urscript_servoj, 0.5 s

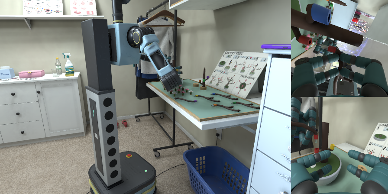R joints 6 41 -53 123 125 41 -16, 490 -71 956, 94 33 -4, 33 -93 17, 33, tips 19 -24 109, 19 25 109, -19 25 109, -19 -25 109. L joints 64 30 -80 61 -16 81 -86, 479 14 1007, -38 -93 0, 29 -12 95, 0, tips 19 8 107, 19 -9 107, -19 -9 107, -19 9 107. Torso joints 710. Base. Camera -526 -1061 1168, 56 78 -29, 80 -59 -3
servoj([0.1134, 0.7089, -0.9172, 2.1470, 2.1789, 0.7081, -0.2730]) # right
rq_move(179) # right
set_thumb([0.019, -0.024, 0.109]) # right
set_index([0.019, 0.025, 0.109]) # right
set_middle([-0.019, 0.025, 0.109]) # right
set_ring([-0.019, -0.025, 0.109]) # right
servoj([1.1095, 0.5253, -1.3978, 1.0717, -0.2821, 1.4122, -1.5059]) # left
rq_move(254) # left
set_thumb([0.019, 0.008, 0.107]) # left
set_index([0.019, -0.009, 0.107]) # left
set_middle([-0.019, -0.009, 0.107]) # left
set_ring([-0.019, 0.009, 0.107]) # left
set_torso([0.710])
set_base([0.000, 0.000, 0.0000])

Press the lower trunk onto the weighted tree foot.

servoj([0.1326, 1.2263, -0.8127, 2.1696, 2.3129, 0.2428, -0.1072]) # right
set_thumb([0.019, -0.025, 0.109]) # right
servoj([1.0892, 0.5054, -1.3999, 1.0509, -0.2905, 1.4073, -1.5270]) # left
rq_move(255) # left
set_thumb([0.019, -0.001, 0.102]) # left
set_index([0.019, 0.008, 0.091]) # left
set_middle([-0.019, 0.007, 0.092]) # left
set_ring([-0.019, -0.008, 0.089]) # left
